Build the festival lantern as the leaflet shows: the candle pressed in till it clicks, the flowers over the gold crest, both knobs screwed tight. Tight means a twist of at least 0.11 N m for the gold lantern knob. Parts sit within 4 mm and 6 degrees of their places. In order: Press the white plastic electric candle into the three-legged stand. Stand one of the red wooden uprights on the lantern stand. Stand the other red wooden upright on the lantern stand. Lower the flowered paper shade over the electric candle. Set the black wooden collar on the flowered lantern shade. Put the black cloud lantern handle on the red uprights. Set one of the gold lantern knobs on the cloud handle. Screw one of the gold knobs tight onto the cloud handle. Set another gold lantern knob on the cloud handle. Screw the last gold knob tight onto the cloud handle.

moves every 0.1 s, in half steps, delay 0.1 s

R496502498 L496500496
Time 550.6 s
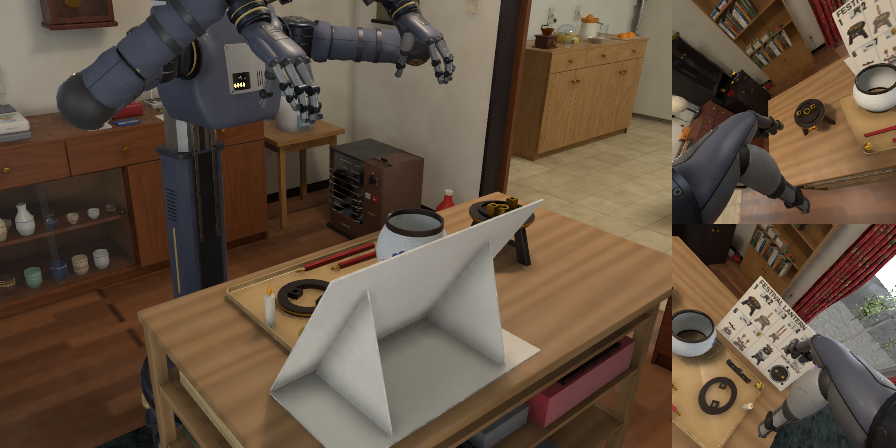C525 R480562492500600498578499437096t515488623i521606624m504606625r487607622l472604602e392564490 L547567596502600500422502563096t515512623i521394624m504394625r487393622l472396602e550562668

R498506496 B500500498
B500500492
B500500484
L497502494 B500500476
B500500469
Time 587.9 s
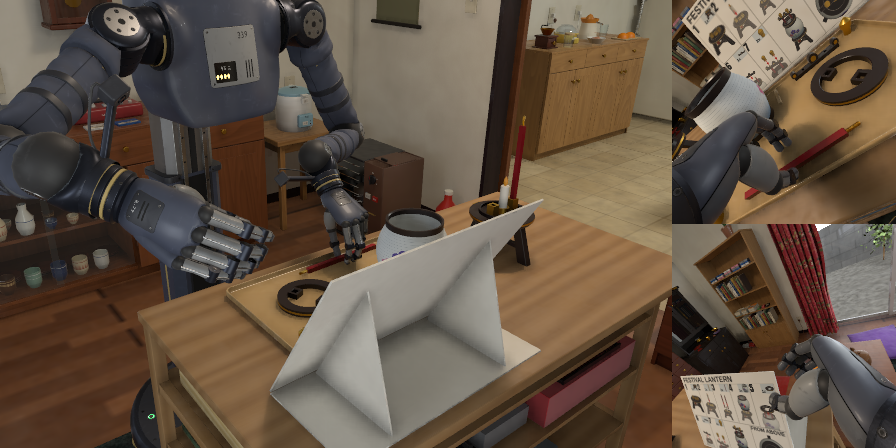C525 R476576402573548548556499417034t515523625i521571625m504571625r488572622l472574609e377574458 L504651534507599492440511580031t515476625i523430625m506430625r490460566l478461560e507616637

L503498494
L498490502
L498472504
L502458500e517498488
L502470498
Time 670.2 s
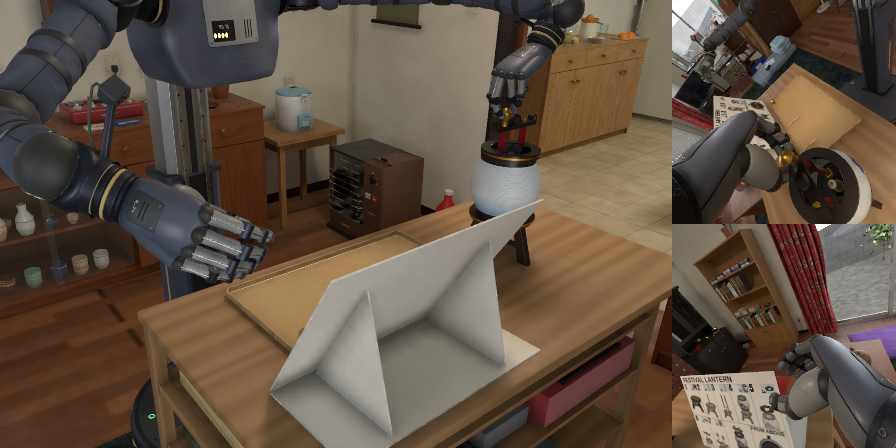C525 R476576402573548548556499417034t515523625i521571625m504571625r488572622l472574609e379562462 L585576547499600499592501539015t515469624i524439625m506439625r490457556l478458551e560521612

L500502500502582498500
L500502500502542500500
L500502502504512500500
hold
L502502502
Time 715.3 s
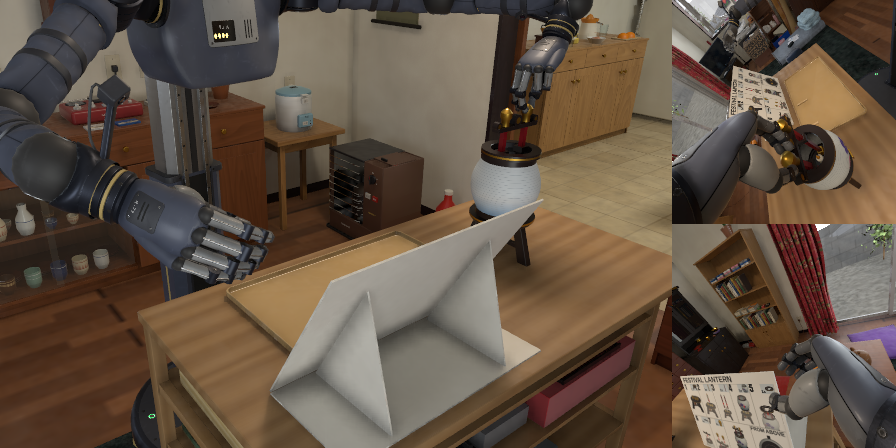C525 R476576402573548549556499417034t515523625i521571625m504571625r488572622l472574609e379562462 L598574556500600500568500573022t515473624i523437624m506434625r490458556l478458551e560527621

L498502504500396500500t500503500i500494501r500501504l500501503
L498500502498398498500r500502507l501502505
L498502498498408498500i500498500r500500504l500500503
L498502496498416500500r500500504l500500503
L500502498498420500500r500500502l500500502
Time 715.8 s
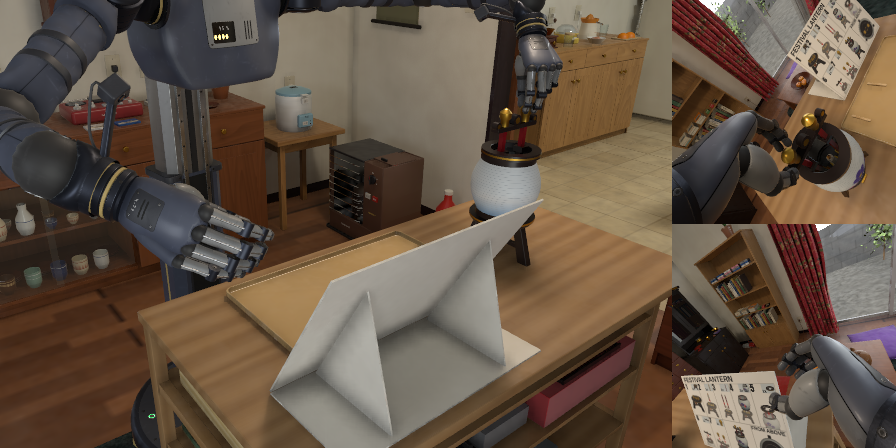C525 R475575402573548548556499417034t515523625i521571625m504571625r488572622l472574609e379562462 L598575556500600501483499599031t515477624i523430625m506430625r490459563l478460557e553525645

L500502500500422500500r500500502e492486519
R500502500 L498502500500422500500r500500502
L500502500500418498500l501500501
L500504500500412498500r500501501
L500502498500406500500
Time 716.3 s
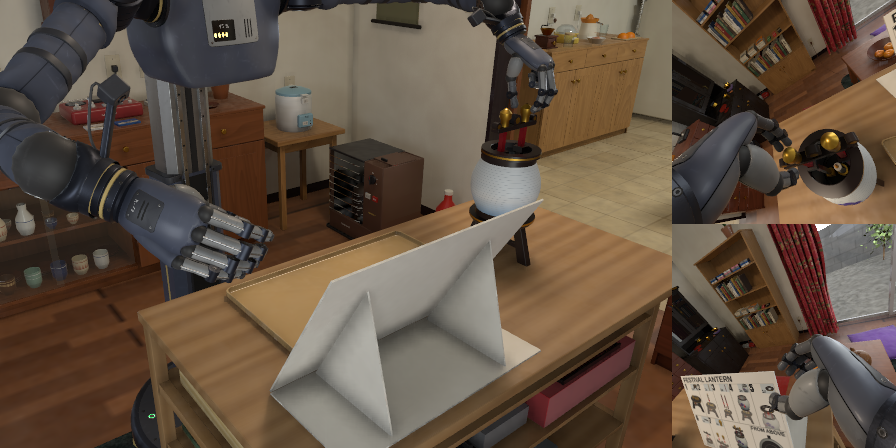C525 R475575402573548548556499417034t515523625i521571625m504571625r488572622l472574609e379562462 L598574556500600500420500560031t515477624i523430625m506430625r490459566l478460559e552523648

L502502498500398500500l500501501
L502502498500392500500
L500502498502388500500
L500504500502388502500e523496397
L500504500502388502500
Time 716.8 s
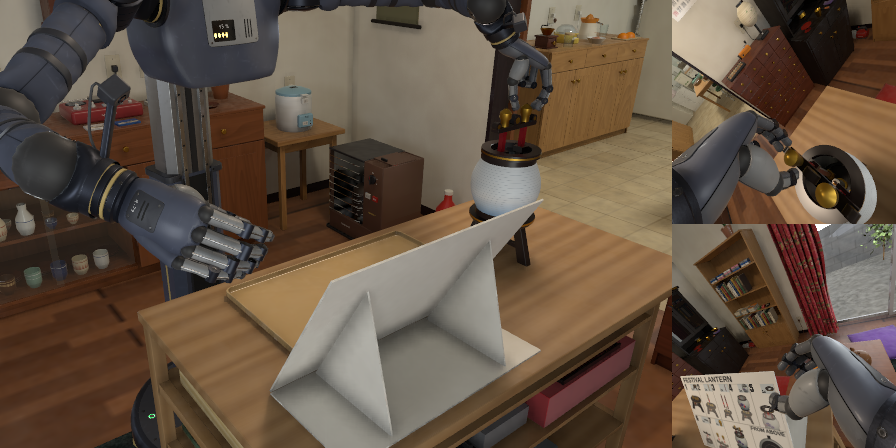C525 R476575402573548548556499417034t515523625i521571625m504571625r488572622l472574609e379562462 L598574556500600499406500467031t515477624i523430625m506430625r490460566l478461560e558524631

L498502500502396502500l501500500e510488406
L496504498502436502500
L498500500502476500500
hold
hold
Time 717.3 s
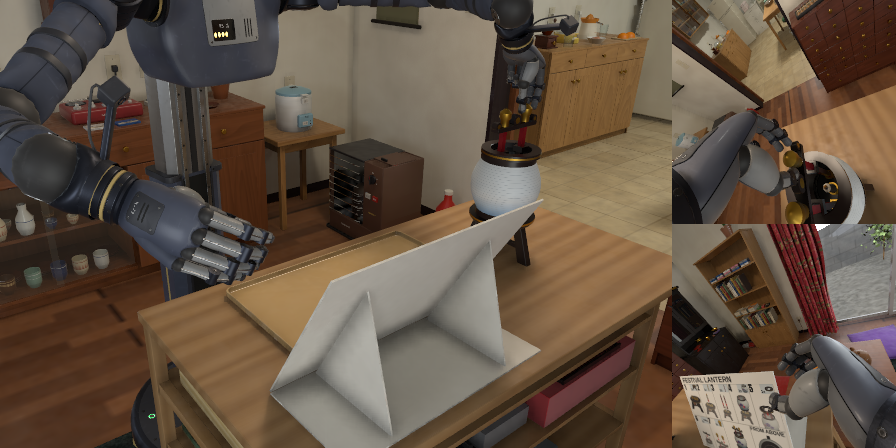C525 R476576402573548548556499417034t515523625i521571625m504571625r488572622l472574609e379561462 L598574556501600500442500419031t515477624i523430625m506430625r490460566l479461560e560523613

hold
hold
Re498496496 L501508494t500495500i500504500m500505500e499488494
L501512494e499486494
L502510498i500504500m500505500
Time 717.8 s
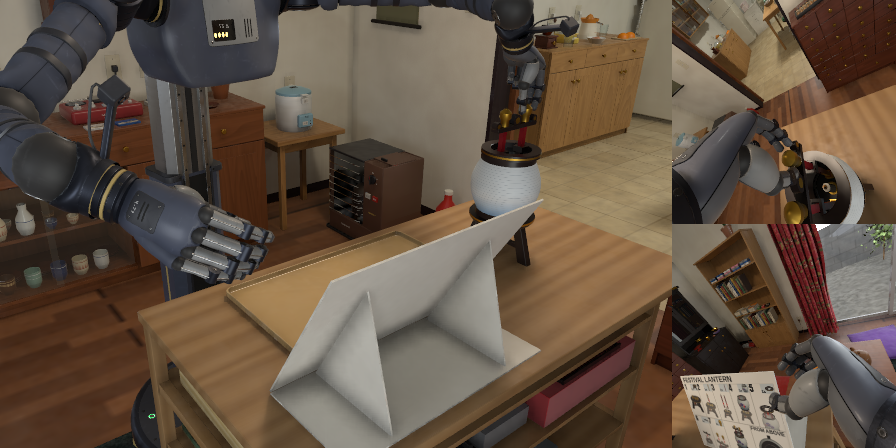C525 R476576402573548548556499417034t515523625i521571625m504571625r488572622l472574609e379561462 L598575555501600500441500419027t515475624i523432625m506432625r490460566l479461560e560522612

L500504500500500502500t500496500i500505500m500505500
L500502500t500496500m500505500
Li500505500m500505500
Lt500501500i500505500m500500499
L500502500500504500500t500498499i500501500m500502499
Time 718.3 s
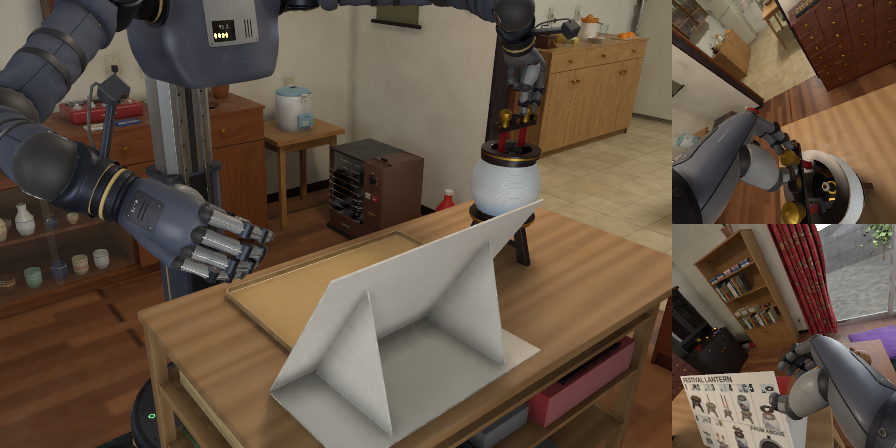C525 R476575402573548548556499417034t515523625i521571625m504571625r488572622l472574609e379561462 L598576555500600500441500419018t515471625i524438626m506438626r490460566l479461560e560522611

L500502500500520500500t500491498i500502499m500504498r500500499l500500499e499484514
L500502500500540500500t501484496i499504498m500507498r500500497l500500497
L498502502500570500500t501486496m500506498l501500497
L498502504498596500500i499506498r500500497
L498502504498606500500m500507497r500500497l501499497
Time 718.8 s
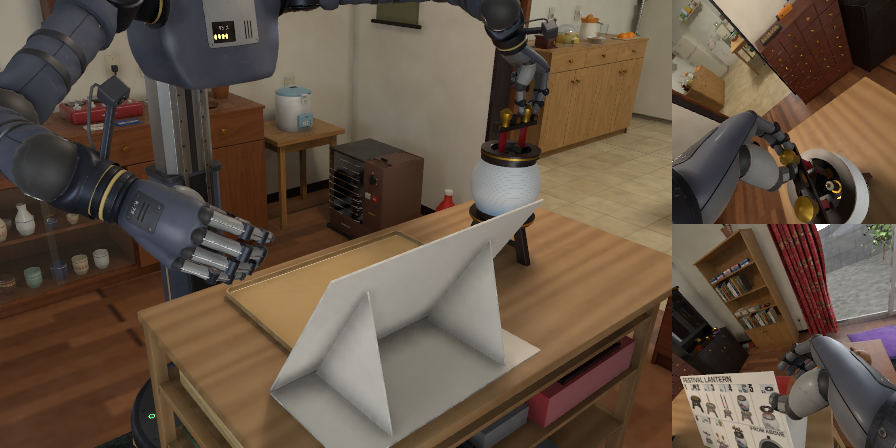C525 R476576401573548549556499417034t515523625i521571625m504571625r488572622l472574609e379562462 L598576555499600501414500449016t516469624i524438625m506438625r490460563l479461557e560520618

L498502504498608500500t500486496i499507498m500508497
L498502504500608500500t500484496i499508498m499509497r500500497
L498502502500606500500t501483495r500499497l500500498
L498502500498598500500l500500498e474500561
L500504502496586500500i498508497r500499497l500500498
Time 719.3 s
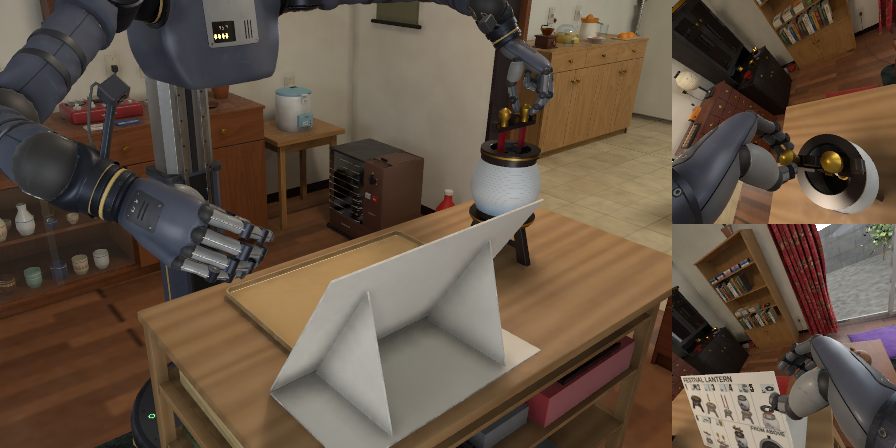C525 R475575402573548549556499417034t515523625i521571625m504571625r488572622l472574609e379562462 L597576556499600501411499545016t516469624i524439625m506439625r490460559l479460554e554522643

L502504502498580500500
L502504502498578500500
L502502500498576500500r500499499l500499499
L502502500498574502500
L500502500498576502500
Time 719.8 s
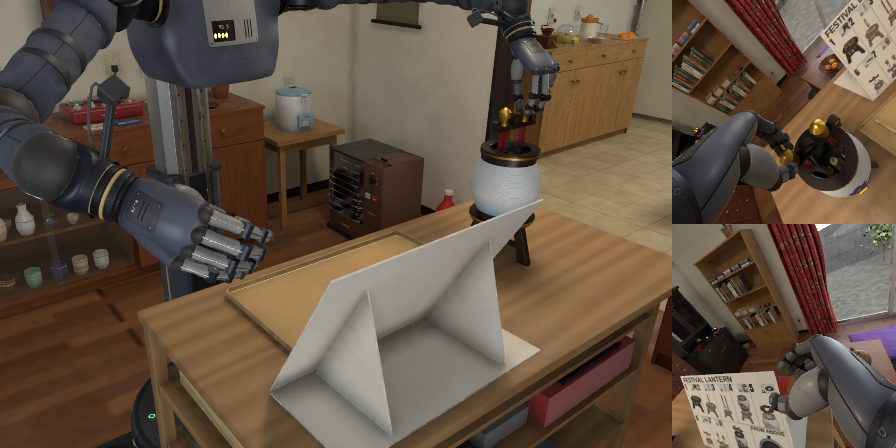C525 R476576402573548548556499417034t515523625i521571625m504571625r488572622l472574609e379561462 L598576556500600501465499594016t516469624i524438625m505439625r490459557l478460552e552522649

L500502500500580500500t500483495r499499499l500499499
L500504500500590500500
L500504498500602500500
L502504498500608500500
L502504498500608500500
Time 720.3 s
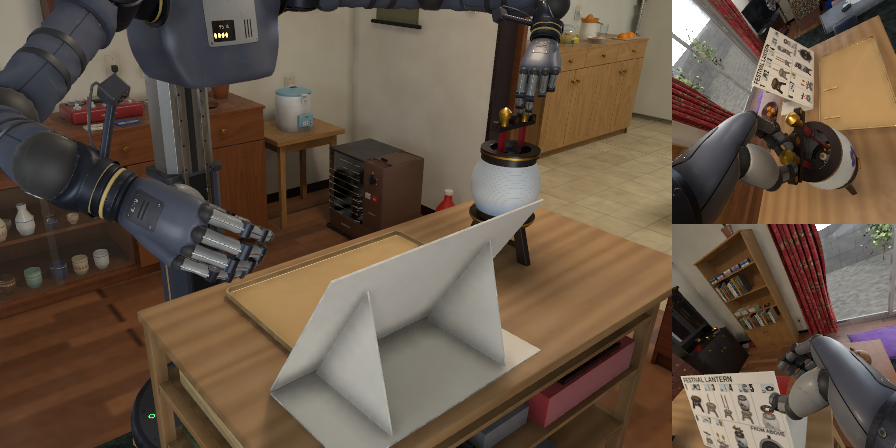C525 R475575402573548548556499417034t515523625i521571625m504571625r488572622l472574609e379561462 L598576556500600500547500588015t516469624i524438625m505439625r490458556l478458551e557526635

L500502498500576500500
L498502500502532500500
hold
Lt499487496i499506498m501506497r500499500
Lt499488496
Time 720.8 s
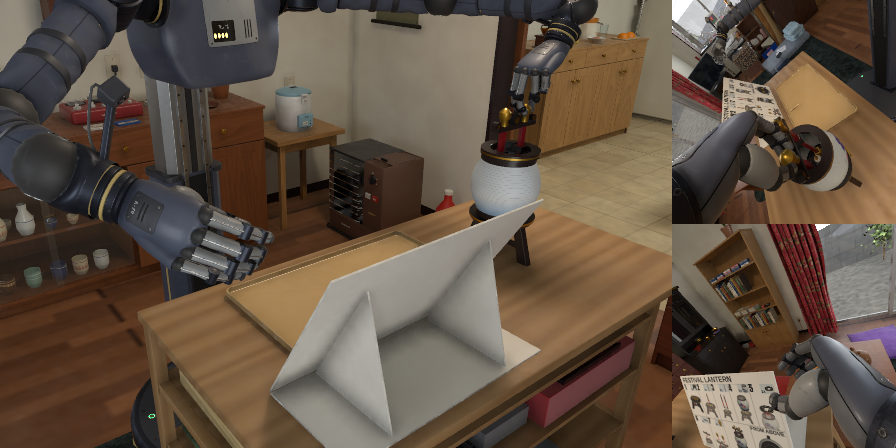C525 R475576402573548548556499417034t515523625i521571625m504571625r488572622l472574609e379561462 L598576556500600500580500559015t516469624i524438625m505439626r489458556l478458551e560527617

hold
Lm500506498
hold
Lt500492498i499503499m500504499
L500500502500498500500t500499500i500501500m500501500
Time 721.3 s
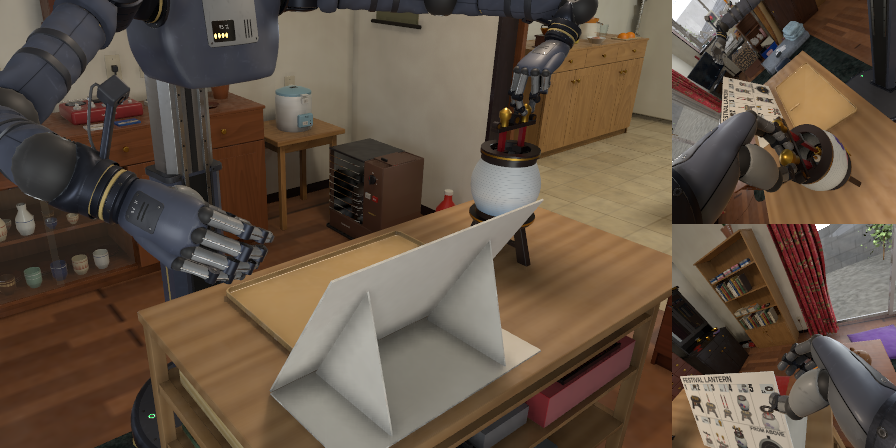C525 R475576402573548548556499417034t515523625i521571625m504571625r488572622l472574609e379561462 L598576556500600500580500560016t515470624i524438625m507438626r490457556l478458551e560527617

L500496500500494500500t500501500i500499500m500499500
L500492500500486500500t500503500i500497500m500498500
L500492500500466500500t500503500i500496500m500496500
L500498500500430500500t500506500i500494500m500493499r500501501l500501501
L498502502500402500500t500504500i500495500r500500503e479488609
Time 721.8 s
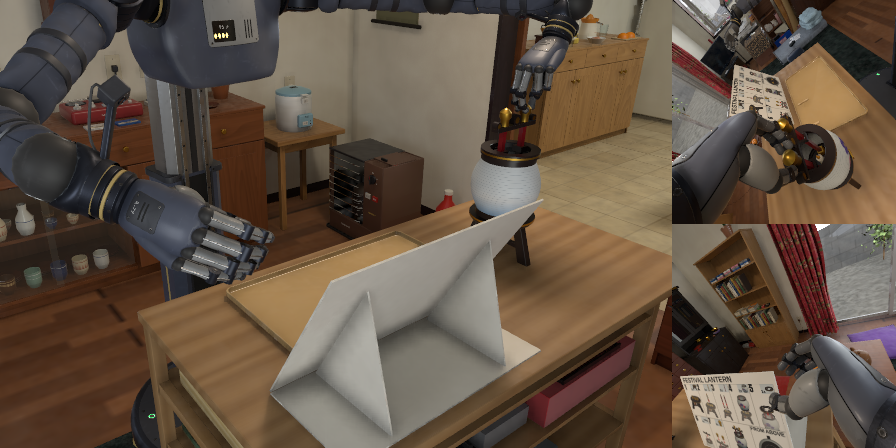C525 R476576401573548549556499417034t515523625i521571625m504571625r488572622l472574609e379561462 L598575556500600501566500575023t515473624i524435625m507435626r490457556l478458551e560527622

L498500504500396500500r500501504l500501504
L498500502498400498500i500498500r500503504l501502505
L498502498498410498500r500502506l501501506
L498502496498418500500
L500502498500420500500r500500504
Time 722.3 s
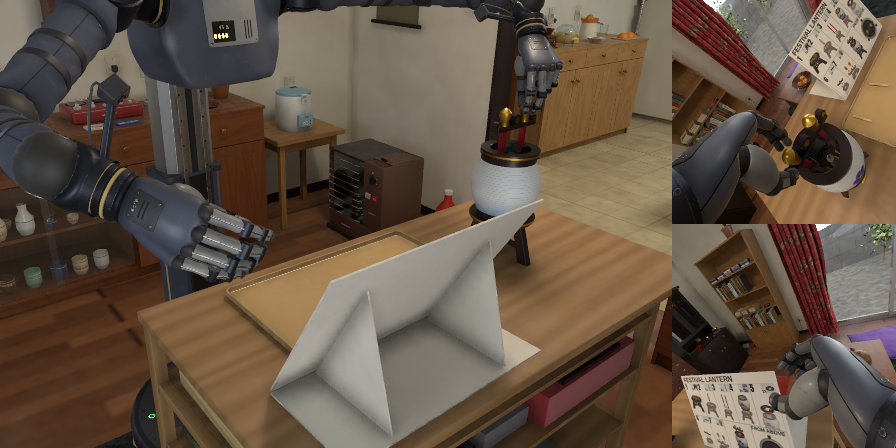C525 R475575402573548548556499417034t515523625i521571625m504571625r488572622l472574609e379561462 L598574556500600501482499598032t515477624i524430625m507430625r490460563l478461557e553525645

L500502500500420500500l500500502
L498502500500422500500r500500502
L500502500500418500500
L502502498500410498500
L502502498500402498500l501500500
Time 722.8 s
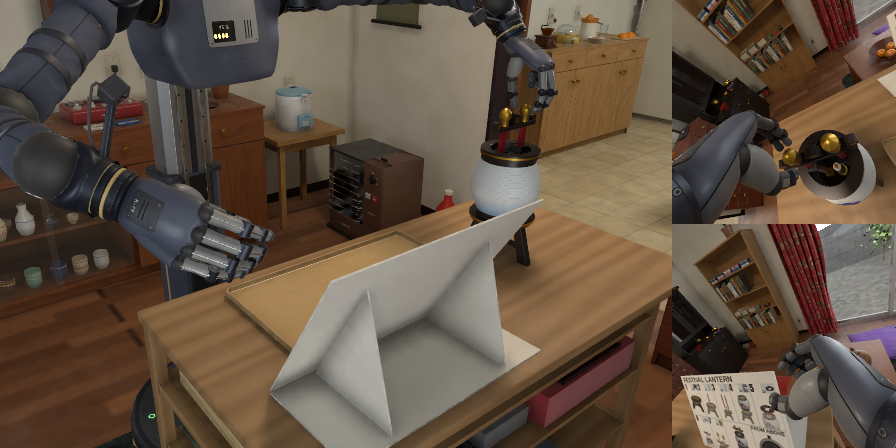C525 R476575402573548548556499417034t515523625i521571625m504571625r488572622l472574609e379561462 L598574556499600500419499559032t515477624i524430625m507430625r490460566l478461559e552523648

L500502498500396500500e527494433
L500504498502392500500
L502504500502388500500
L500504500502388502500e522498399
L498502498502388502500
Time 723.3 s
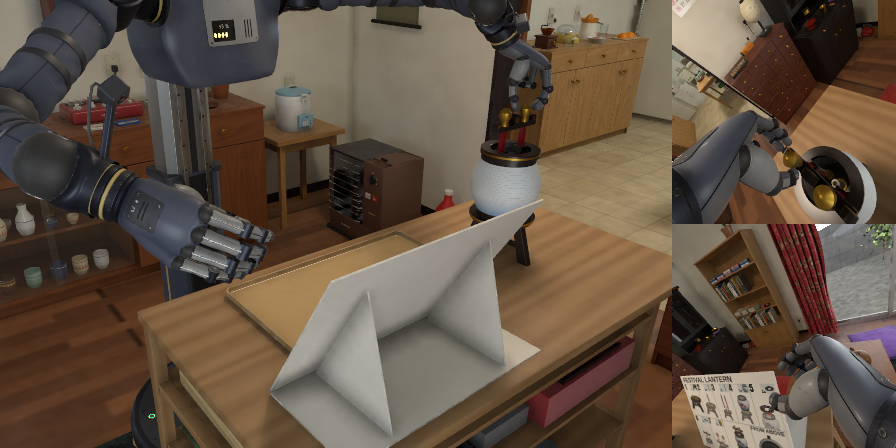C525 R476576402573548548556499417034t515523625i521571625m504571625r488572622l472574609e379561462 L598575556500600499407500464032t515477624i524430625m507430625r490460566l479461559e558524630

L498502498502402502500e509490411
Re502502500 L496504500502444502500
hold
hold
hold
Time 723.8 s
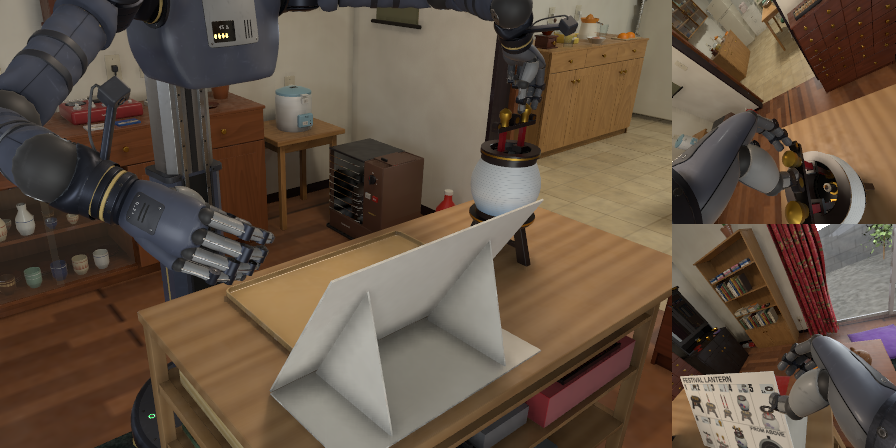C525 R476576402573548549556499417034t515523625i521571625m504571625r488572622l472574609e379562462 L598575556500600500440500420032t515477624i524430625m507430625r490460566l479461559e560523613

hold
L500508496t500498500i500501500m500501500e502490496
Re500492498 L502514496t500495500i500505500m500504500e499486494
hold
Lt500495500i500505500m500504500
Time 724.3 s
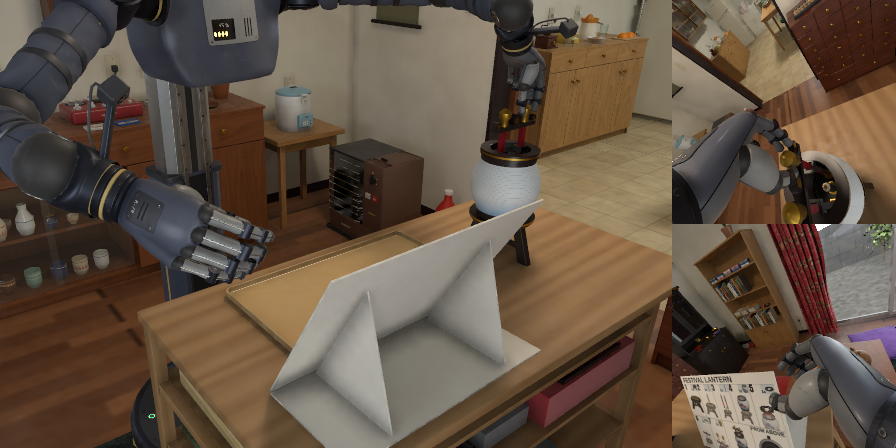C525 R476576402573548549556499417034t515523625i521571625m504571625r488572622l472574609e379561462 L598576556500600500440500420027t515474624i524432625m507432625r490460566l479461559e560522612

L498502500t500496500i500505500m500504500
Lt500496500i500505500m500504500
Lt500501500i500505500m500505500
L500502500500502500500t500501500i500505500m500499500
L500502500500520500500i500506500e499486514
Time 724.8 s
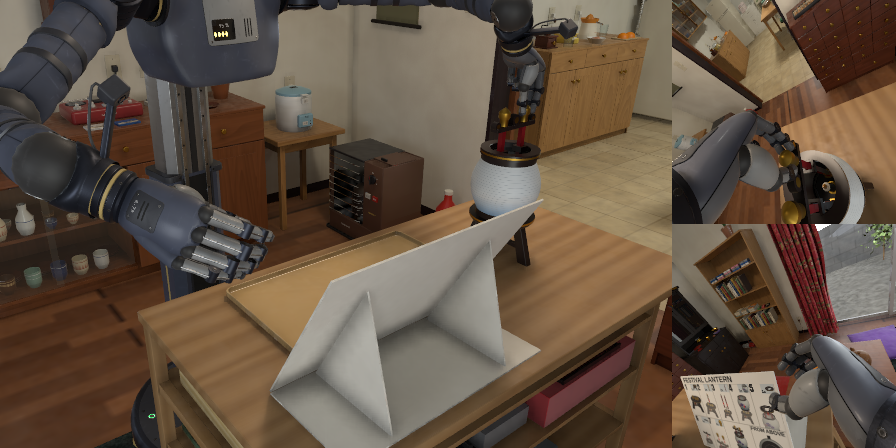C525 R476576402573548548556499417034t515523625i521571625m504571625r488572622l472574609e379561462 L598576556500600500440500420019t515472625i524439626m507437625r490460566l479461559e560522612

L500504502500542500500t500497500i500501500m500501500
L500504502500570500500t501490498i499503499m499506499r500500499l500500499
L498504502500596500500t501486497i499504498m499508498r500500497l500500497
L498504502500606500500t501486496i499505498m499508497
L500504504498608500500t499485495i499506497m500509496r500500497
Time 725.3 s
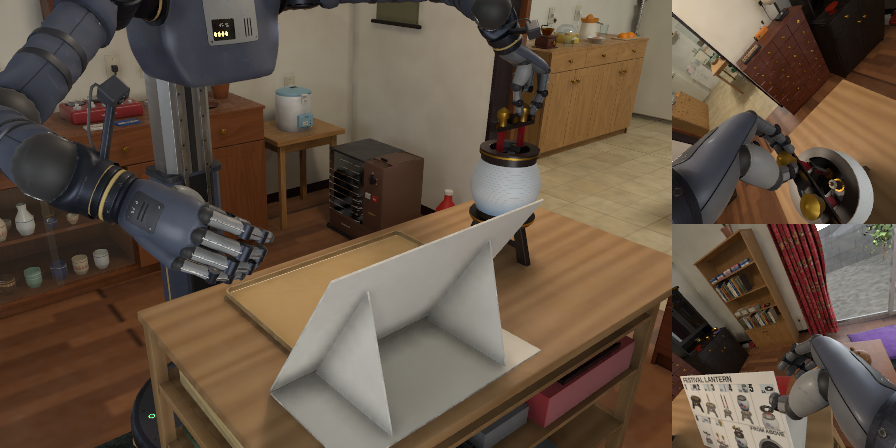C525 R475576402573548549556499417034t515523625i521571625m504571625r488572622l472574609e379561462 L598576556500600501405500469014t517469624i524443625m506437626r490460564l479461558e559520624

L500504502498610500500t499483494i499507497m500510495r500500497l501499498
L500504502500608500500t499481493i498507497m500512495l501499498
L500502502498598500500t499479492i498507497m500513495r500500497l501499498
L500504502498588500500t499477491i498508497m500514494r500500497l500500498
L502504500498582500500l500500498
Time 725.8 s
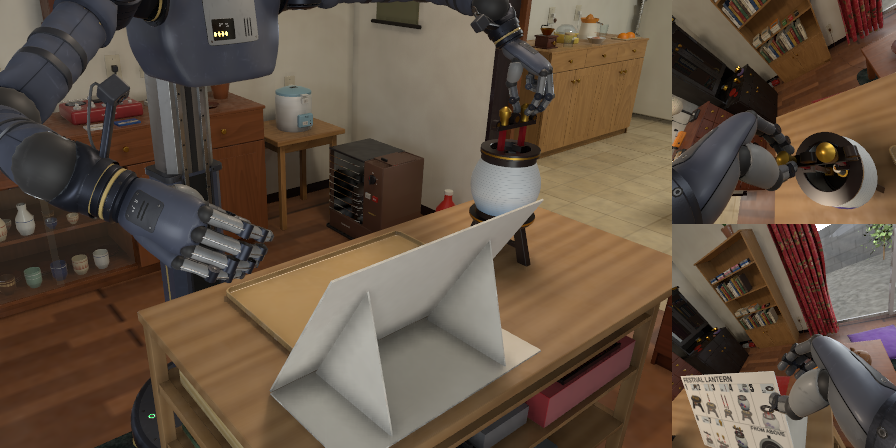C525 R475575402573548549556499417034t515523625i521571625m504571625r488572622l472574609e379561462 L597577556500600501421499561012t516467624i523445624m506437625r490460560l479459554e553522646

L502504500498576500500r500499497l500500498
L502504500498574500500l500499498
L502504500498576502500e510500483
L502504500500580502500
L502504500500580500500r500499499l500499499e517522456
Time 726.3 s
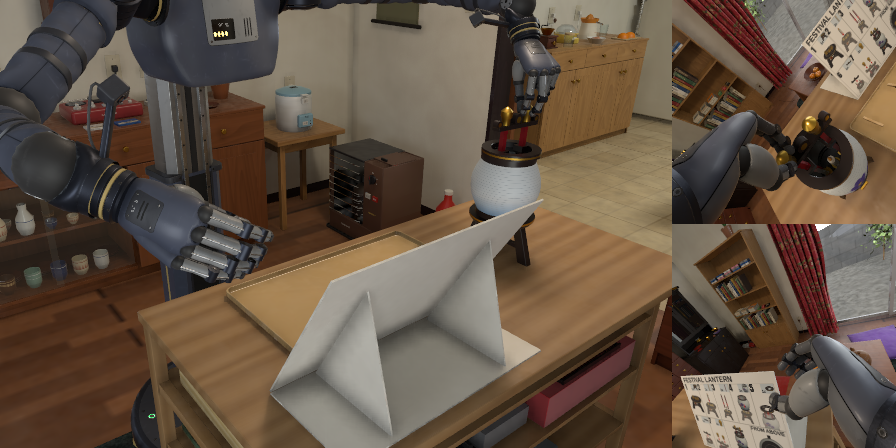C525 R475575402573548548556499417034t515523625i521571625m504571625r488572622l472574609e379561462 L597577556500600500482500598011t516467624i524445624m507437625r490459557l478459552e552523647

L502504498500576500500
L500504500500568502500
L500504500500562502500t498478491i498507497r500498499
L500504500500560500500
L500504500502560500500
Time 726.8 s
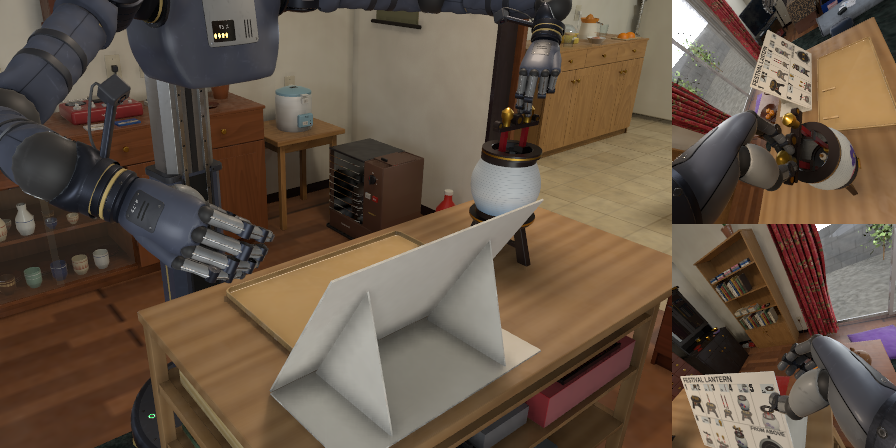C525 R476575402573548548556499417034t515523625i521571625m504571625r488572622l472574609e379562462 L598577556500600499545501589011t516467624i523445624m507437625r490457556l478458551e557528634

L500504498502560500500
L500504498500542500500e509492449
L500504498502518500500
L500504500502504500500
hold
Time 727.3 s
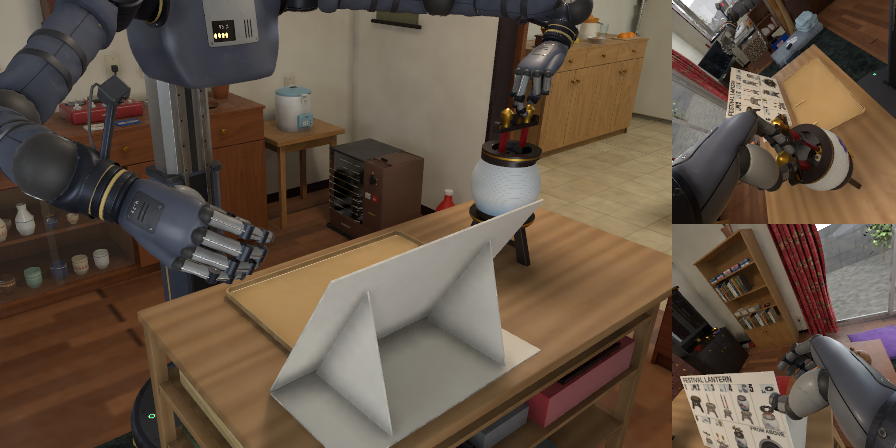C525 R476576402573548548556499417034t515523625i521571625m504571625r488572622l472574609e379562462 L598577556500600500574501567011t516467624i523445624m507437625r490457556l478458551e560528621

hold
L500502500502498500500t498480493i499506498
L500500500502496500500t499491497i500503499m500506498
L500498500500494500500t500501500i500499500m500499500
L500496500500492500500t500502500i500498500m500498500
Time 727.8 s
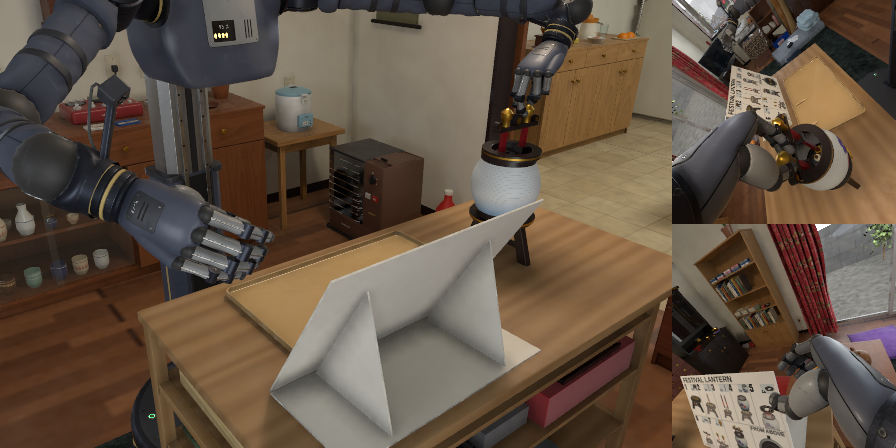C525 R476576402573548548556499417034t515523625i521571625m504571625r488572622l472574609e379562462 L598577556499600500572500569012t516468624i524445624m507436625r490457556l478458551e560528621

L500490500500488500500t500503500i500497500m500497500
L500484500500488498500t500503500i500496500m500497500
L500480500500492498500t499508500i501488501m500493500r500501502l500501501
L500478500i500488501m500495500r500502506l501502505
L500486500r500502504l500502504
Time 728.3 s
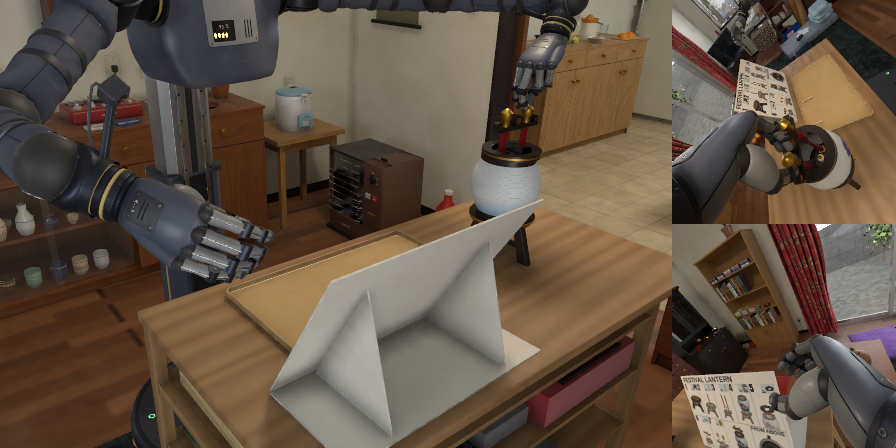C525 R475575402573548548556499417034t515523625i521571625m504571625r488572622l472574609e379562462 L598572556500600500566500575027t516475624i524436625m507430626r490457557l478458551e559526624

L500496500t500502500r500503504l501502506
Lr500502504
Li500499500l501501504
L498504500500494500500t500499500i500501500m499501500r500499504
L498516500500466500500t500495499i500503499m499503499r500499502l500500501
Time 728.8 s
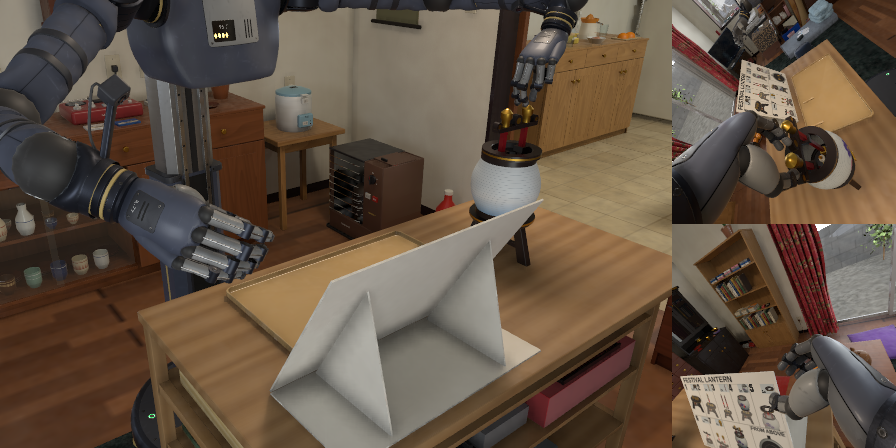C525 R476576402573548548556499417034t515523625i521571625m504571625r488572622l472574609e379562462 L598571556500600500566500575034t515478624i524429625m507428625r490461564l479461559e559526624

L498528500500440500500t500499500i500501500m500501500r500499502l500500501
L498520500498454500500t500497500i500501500m500502500l500499500
Lt500494499i499502500m500503499r499500498l500499498
Lt500501501i500499500m500499500r499500500l501500500
L500504498m500499500l500501501
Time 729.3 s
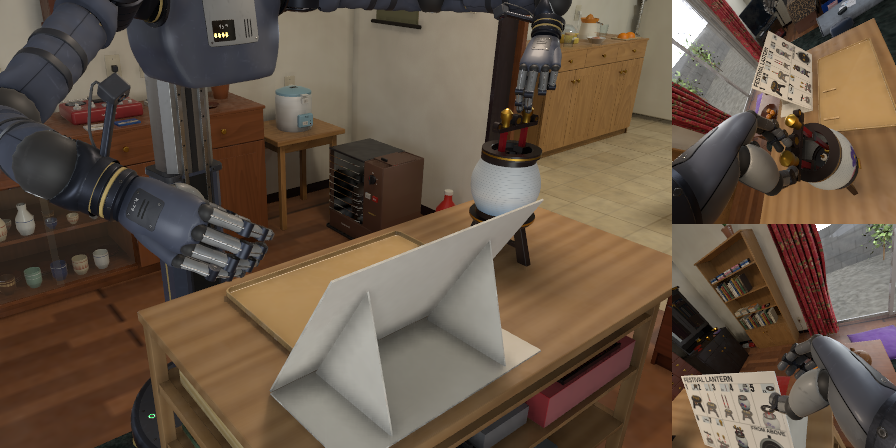C525 R475575402573548548556499417034t515523625i521571625m504571625r488572622l472574609e379562462 L598574556500600500540500592026t515473623i523432625m506432625r490460565l479460558e557527634

Lm500498501
Lr500500501
L502502498
L503502494
L503502494
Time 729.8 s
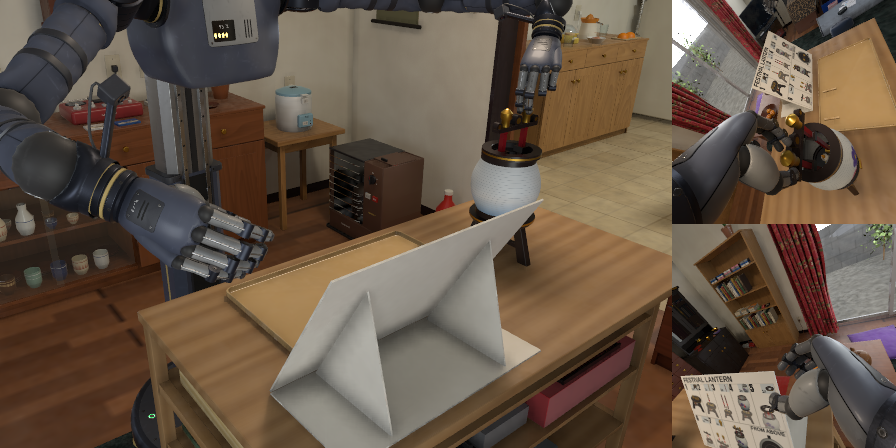C525 R476575402573548548556499417034t515523625i521571625m504571625r488572622l472574609e379562462 L598575556500600500540500592032t515477625i524430625m506430626r490460566l478461560e557527634

hold
hold
hold
hold
hold
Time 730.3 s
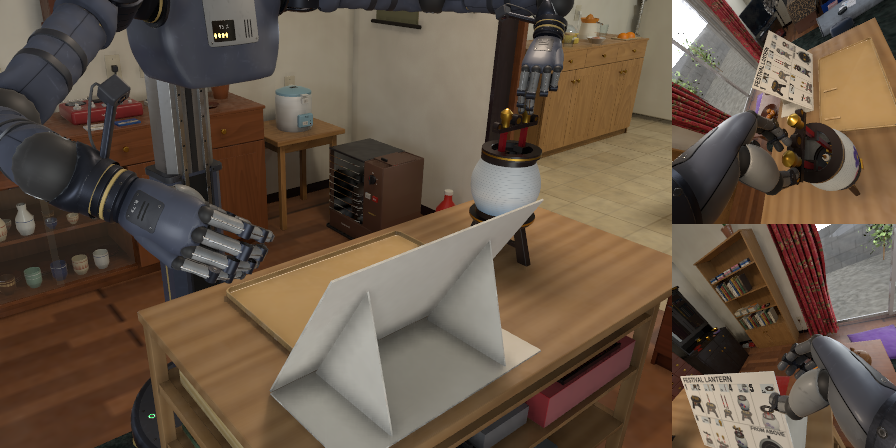C525 R476576402573548548556499417034t515523625i521571625m504571625r488572622l472574609e379562462 L598575555500600500540500592032t515477625i524430625m506430626r490460566l478461560e558527633

hold
hold
hold
L498506502t500494500i500503500m500505500
L498512500i500504500e500490502
L500510500t500494500m500506500e502494498
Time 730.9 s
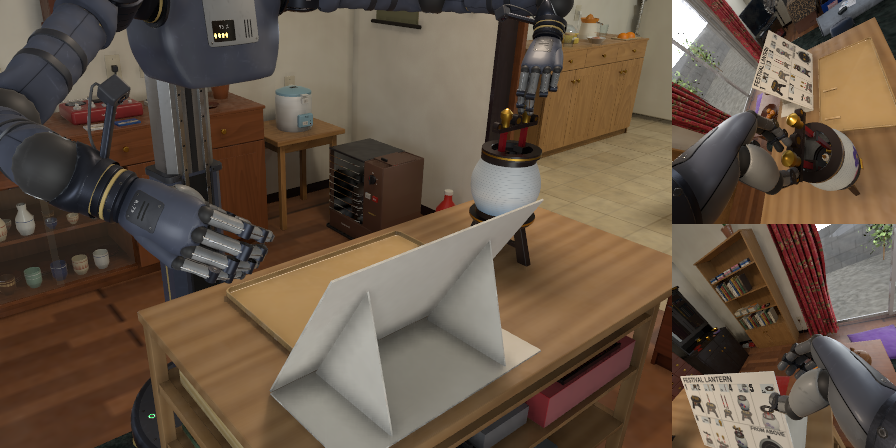C525 R476576402573548548556499417034t515523625i521571625m504571625r488572622l472574609e379562462 L598575555500600500540500592027t515474625i524431625m506432626r490460566l478461560e557527633

Lt500495500i500504501m500506500e500496500
Lt500495500i500504501m500506500
Lt500499500i500505500m500501500
Li500507499m500500499
L500504500500502500500i500507499
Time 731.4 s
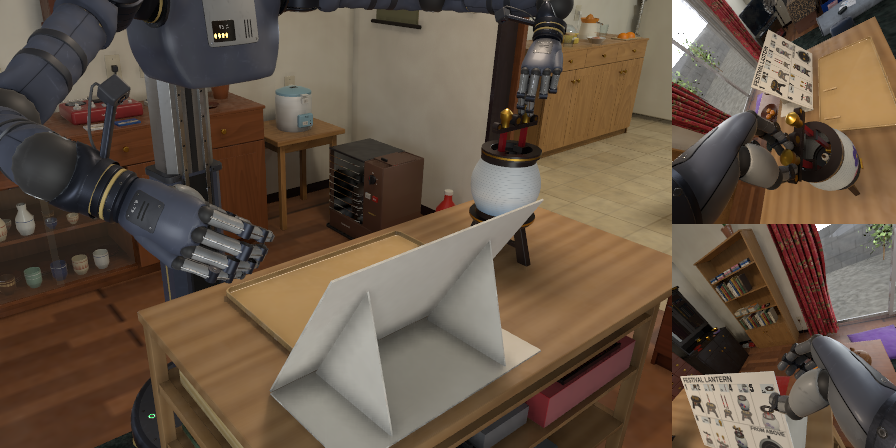C525 R476576402573548548556499417034t515523625i521571625m504571625r488572622l472574609e379562462 L598576555500600500540500592019t515471625i524437626m506437626r490460566l478461560e558527633

L500504500500514500500t500491498i499503499m500505498r500500499
L498504500500528500500t501481494i498506498m500509497r500500497l501499498
L496506502500530502500t502477493i498507497m500510497
L497508506502528502500i499509497r500500497l501499497
L497508506502532500500t501478492i499510496m499510496r500500497l501500497
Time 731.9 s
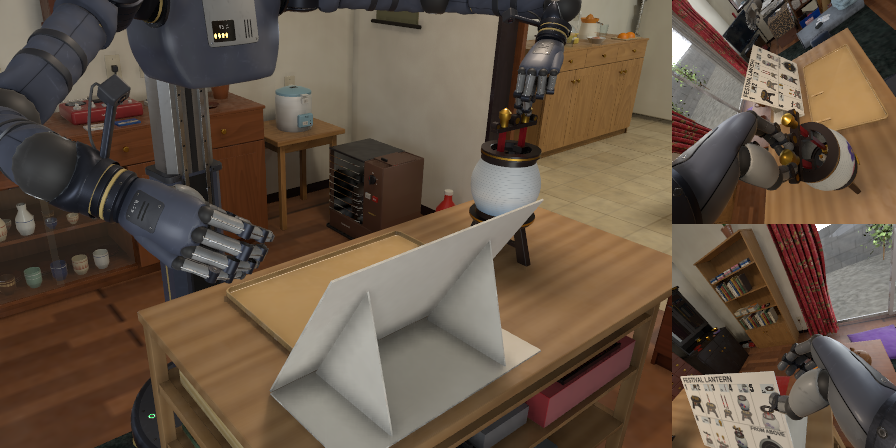C525 R476576402573548548556499417034t515523625i521571625m504571625r488572622l472574609e379562462 L598576556499600500556501583015t517469625i524439626m506438625r490460564l479461558e559527629

L498508502500540500500t500476491i498512496m499511496
L500508500500544500500t499474490i498513495m499511495r500500497l500500498
L500508500502542500500t498474490m500511495r500500497l500500498
L500506498502526500500t496474490l500500498
Lr500499497l500499498
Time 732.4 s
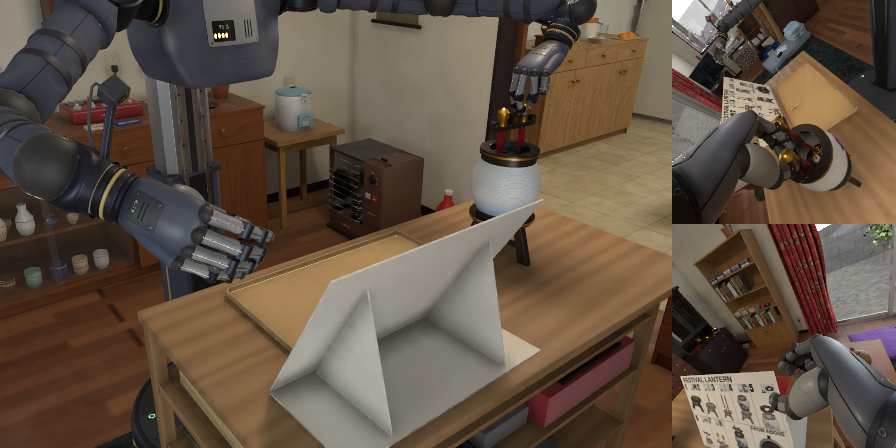C525 R476576402573548548556499417034t515523625i521571625m504571625r488572622l472574609e379562462 L597576556500600499581501558013t520468624i525439625m505440625r490460560l479460554e560528618

hold
L498506502
Lt495474490r500499499l500499498
hold
Lt496481493i497509497m500508497r500499499
Lt498493498i499503499m500503499r500501500l500500501
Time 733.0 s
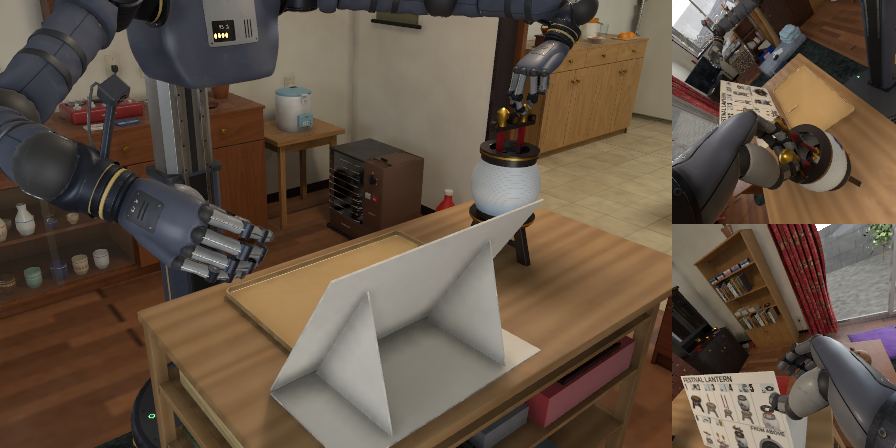C525 R475576402573548548556499417034t515523625i521571625m504571625r488572622l472574609e379562462 L597576556500600500582500557013t519468625i525439625m505440625r490459557l478459551e560528616

L500504500500496500500t500501500i500499500m500499500
L500502500500494500500t500502500i501498500m500498500
L500498500500492500500t500503500i500497500m500496500l500501501
L500492500500488500500t499504500i500496500m500496500
L500488500500488500500t497508500i499492500m501490500r500500502l500500502
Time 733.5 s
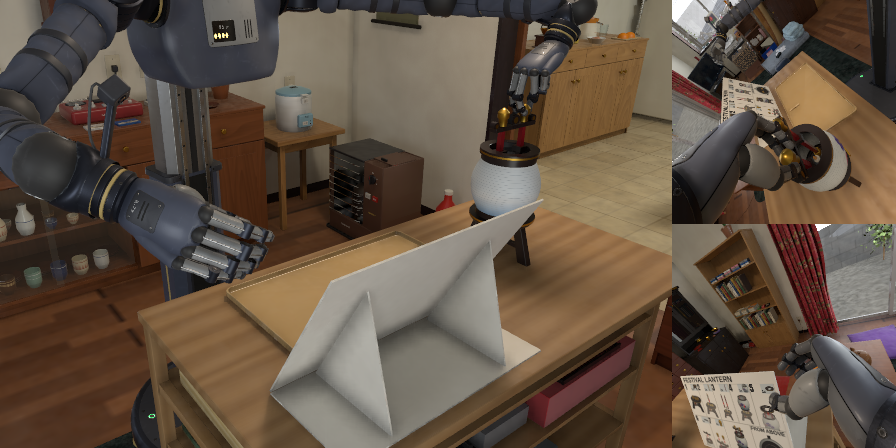C525 R476576402573548548556499417034t515523625i521571625m504571625r488572622l472574609e379562462 L597576556500600500580500560019t520471625i525437625m504437625r490460557l478459552e560528618

L500492500500492500500t497506500m501493501r500499505l500500503
Lt497504500r500500505l501500503
Lt498501500m501499500l501500503
L500502500r500500502
L500502500500492500500t499499500i500501500m501501500r500500502l500500502
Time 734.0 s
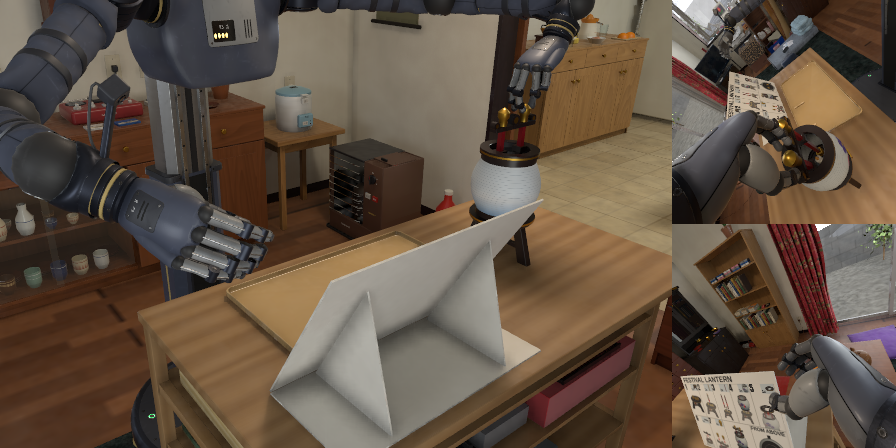C525 R476575402573548548556499417034t515523625i521571625m504571625r488572622l472574609e379562462 L597574556500600500576500565034t516478625i524429625m506429626r490459562l478460556e560527620

L498502500502456500500r500500502e494488553
L498502500502416500500r500500502
L496502502500398500500r500500502l500501501
L496502502498394498500
L498502500498402498500
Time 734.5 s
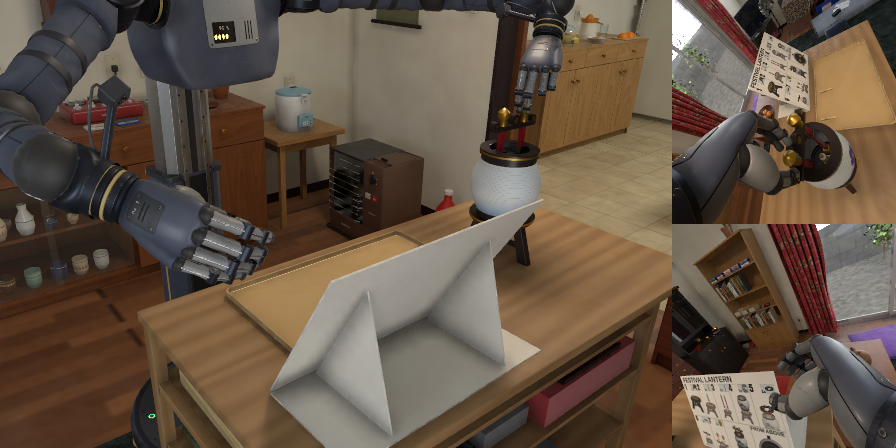C525 R476576402573548549556499417034t515523625i521571625m504571625r488572622l472574609e379562462 L597574556500600502534499594032t516477625i524430625m507430625r490459565l478460558e557526635

L498502496498414498500l501500501
L498502496498418500500l501500501e486484536
L500502498498420500500
L500502500498420500500
L498502500500420500500
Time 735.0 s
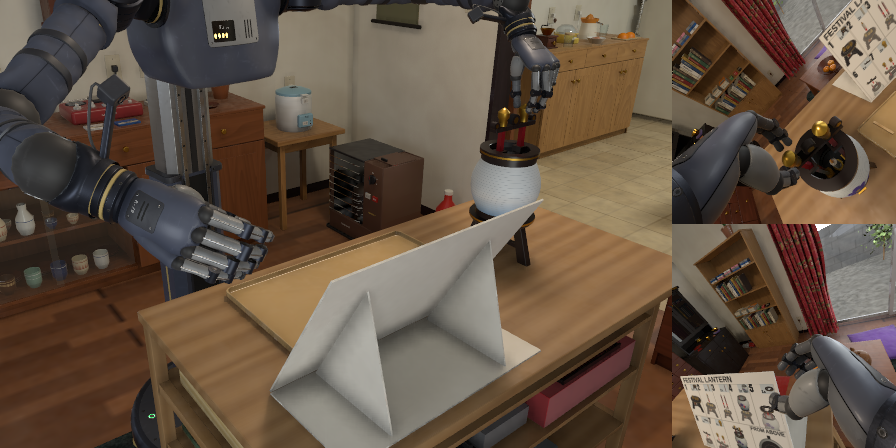C525 R476576402573548548556499417034t515523625i521571625m504571625r488572622l472574609e379562462 L597574556500600501453499588032t516477625i524430625m507430625r490459566l479460560e552523649

L500502500500416500500
L502502498500424498500
L502502498500456498500
hold
hold
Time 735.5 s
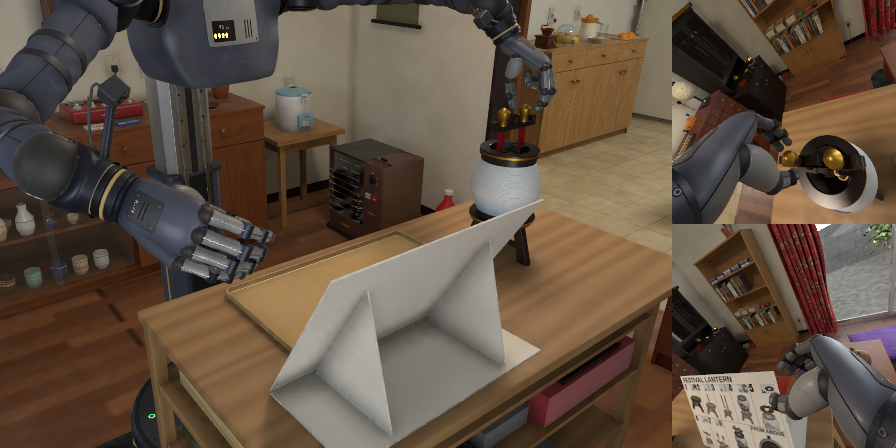C525 R476576402573548549556499417034t515523625i521571625m504571625r488572622l472574609e379562462 L597574556500600499409501542032t516477625i524430625m507430625r490459566l479460560e553523645

hold
hold
hold
L498504496
hold
